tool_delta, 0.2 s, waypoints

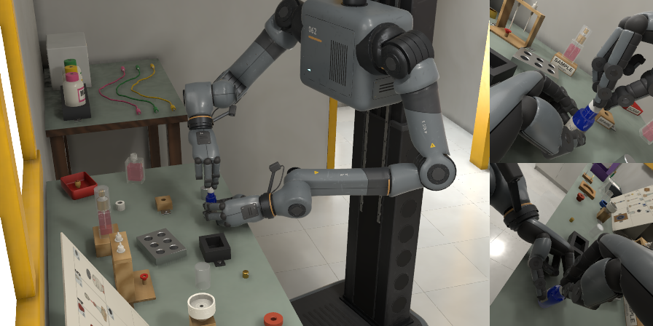R -95 787 1535, -1 100 0, 16 0 -99, 0, tips 17 42 123, 24 51 125, 6 47 122, -13 41 62. L -93 849 1524, -67 33 66, 71 1 71, 19, tips 17 -25 123, 25 -62 125, 6 -61 124, -14 -43 56. Base. Camera 884, -1 43 90, 100 1 0

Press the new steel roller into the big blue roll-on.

R498501501500500500500t501504499i500495498m500501500r500500501 L499498501500500499485t506455478i498529486m500520490r500500500 B500500500
